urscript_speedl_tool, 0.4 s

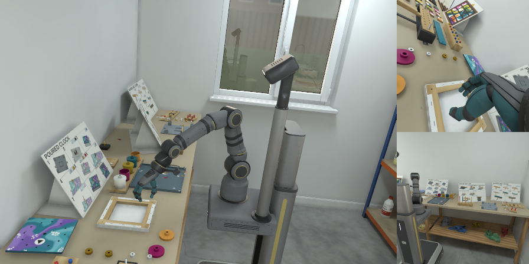R -146 694 1106, 0 100 0, -84 0 -54, 36, tips 13 15 104, 18 63 106, 3 64 105. Base. Camera 1625, 3 34 94, 100 -9 0

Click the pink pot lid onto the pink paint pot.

speedl(in_tool([0.231, 0.058, 0.003, 0.00, -0.02, -0.46]), a=5)
rq_move(140)
set_thumb([0.000, 0.000, 0.000])
set_index([0.000, 0.000, 0.000])
set_middle([0.000, 0.000, 0.000])
set_base([0.000, 0.000, 0.000])
